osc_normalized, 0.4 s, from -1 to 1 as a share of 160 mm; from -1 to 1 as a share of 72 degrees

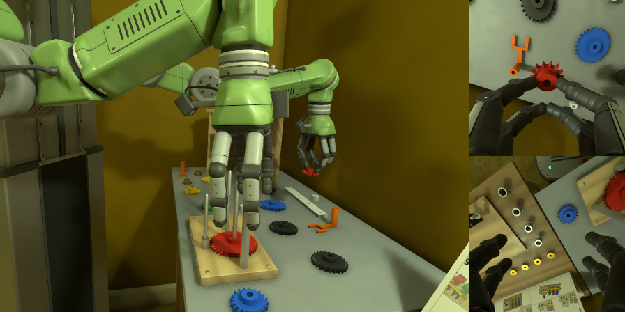R 346 -181 213, 9 -1 -100, 10 99 0, 100, tips 18 -58 146, 18 58 146, -18 58 146, -18 -58 146. L 509 293 163, 6 6 -100, -68 73 0, 20, tips 18 18 146, 18 -19 146, -18 -6 142, -18 6 142. Base. Camera 369 -517 335, -12 97 -20, 99 14 5

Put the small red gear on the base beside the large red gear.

[0.000, -0.002, 0.000, 0.000, 0.000, 0.000, -0.59, 0.000, 0.000, 0.000, 0.000, 0.000, 0.000, 0.000, 0.000, 0.000, 0.000, 0.000, 0.000, -0.265, -0.515, 0.214, 0.005, -0.005, -0.124, 0.91, 0.000, 0.000, 0.000, 0.000, 0.000, 0.000, 0.000, 0.000, 0.000, 0.000, 0.000, 0.000, 0.000, 0.000, 0.000]
